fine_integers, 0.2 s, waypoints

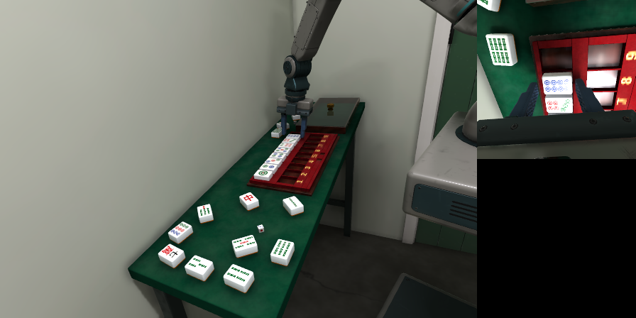R 603 -61 43, 10 5 -99, -95 -29 -11, 56. Camera 52 693 421, 68 -59 -44, -70 -70 -14
60292,-6065,4291,-24438,18130,-732,5613

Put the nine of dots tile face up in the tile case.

60139,-5477,6622,-24593,17916,-716,5613
